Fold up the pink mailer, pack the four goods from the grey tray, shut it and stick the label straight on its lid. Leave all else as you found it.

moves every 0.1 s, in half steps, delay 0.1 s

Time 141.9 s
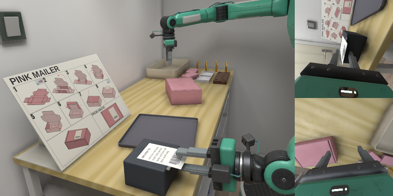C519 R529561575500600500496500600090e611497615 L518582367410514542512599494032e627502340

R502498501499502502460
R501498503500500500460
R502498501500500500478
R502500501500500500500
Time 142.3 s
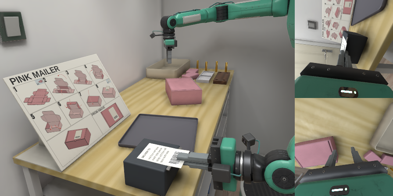C519 R529561575500600500497500600039e612497615 L518581367410513542512599494000e627502340

hold
L502500501
L504482502
L504458502
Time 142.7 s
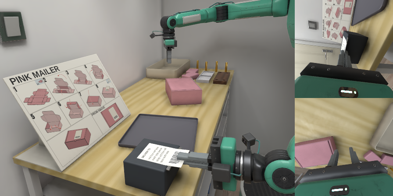C519 R529561575500600500497500600036e611497615 L518581367410513542512599494000e627502340

L504438502
L506430502
L507432514
L508438527
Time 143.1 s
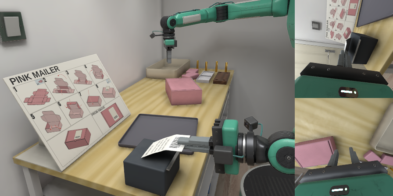C519 R529561575500600500497500600036e612497615 L518569367410514541513599494000e633496337

L513454556500496500500
L519472582502492501500
L523488602500490500500
L526496607500492500500
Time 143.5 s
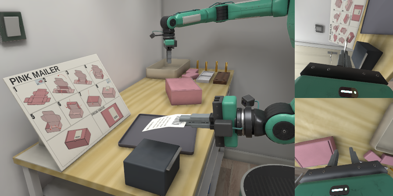C519 R529561575500600500497500600036e612497615 L520561380408514538513599495000e638492335

L525500609500492500500
L524500606500492500500
L524500606500492500500
R504498502 L524500606500492500500
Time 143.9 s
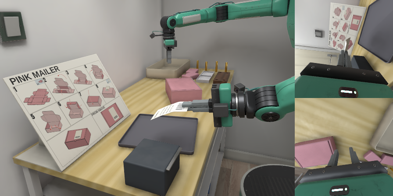C519 R529561575500600500497500600036e611497615 L525561403406514532513599496000e634496337

L524500606500492500500e442538527
L524498606499492502500e436540533
L524498606499490502500e431544538
L524500606500490500500e427550547
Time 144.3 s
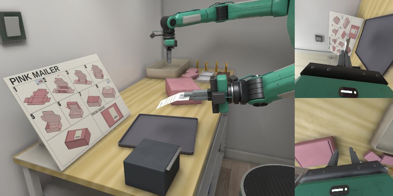C519 R529561575500600500497500600036e612497615 L530562426404513526513599497000e623503342

L524500606500492500500
L524500606500492500500
L524500606500492500500
L524498606500490500500e427562584
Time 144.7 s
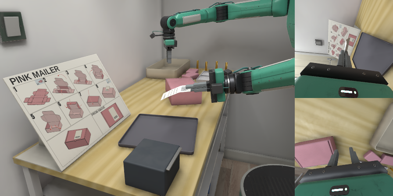C519 R529561575500600500497500600036e612497615 L534562448403514519514599498000e608515353

L526498607500490500500e429560593
L523498608500492500500e437560601
L524500606500492500500e445560607
L524500604499492502500e453560613
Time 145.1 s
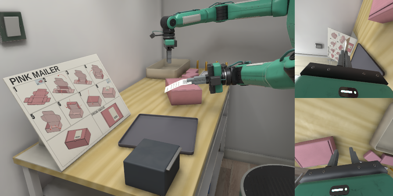C519 R529561575500600500497500600036e612496615 L539562471402514513514599499000e594528372

L524500604499492502500e460556618
L524500606500490500500e467550621
L524500606500490500500e474544624
L524500604500492500500e483540624
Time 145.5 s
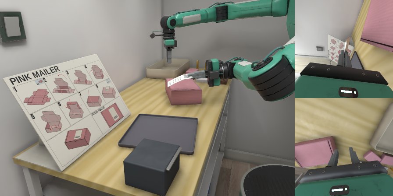C519 R529561575500600500497500600036e612497615 L543563494401514506514599499000e585540396

L524500604500492500500e491534622
R502498496 L523500604500492500500e499528624
R502500479 L523502602500492500500e505524620
R505504459 L523510593500492500500e513522610
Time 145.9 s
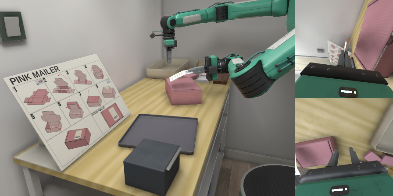C519 R529561575500600500497500600036e612496615 L548563516401514499514599500000e583547423

R507508433 L517520566500494500500e515518581
R508510416500498500500e475504463 L512530538
R508512405e470506454 L506538516
R508510405e468510449 L504540506502500501500
